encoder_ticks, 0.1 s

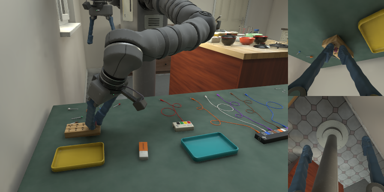R joints 109 -11 -96 102 -100 91 -148, 290 178 211, 0 0 -100, 78 -62 0, 124. L joints -8 70 10 74 129 -95 -49, 424 619 43, 26 -41 -87, 83 56 -2, 12. Camera 486 1138 336, -36 -85 -39, -92 39 1
3291,1918,950,3206,907,3086,361,124,1953,2848,2163,2889,3511,966,1489,12

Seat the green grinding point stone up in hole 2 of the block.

3291,1918,951,3206,907,3086,361,124,1936,2860,2179,2901,3521,963,1500,12
